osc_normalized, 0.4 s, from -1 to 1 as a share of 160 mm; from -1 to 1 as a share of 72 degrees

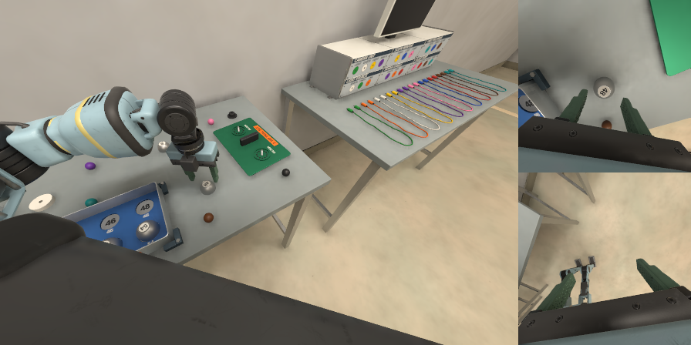R 409 -402 1150, 0 0 -100, 0 -100 0, 110. L 454 253 885, 0 0 -100, 17 -99 0, 60. Base. Camera 194 19 1287, 61 15 -78, 25 -97 0

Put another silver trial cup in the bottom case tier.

[0.000, 0.000, 0.000, 0.000, 0.000, 0.000, -1.00, 0.005, 0.008, -0.154, 0.000, 0.000, 0.000, -0.10, 0.000, 0.000, 0.000]
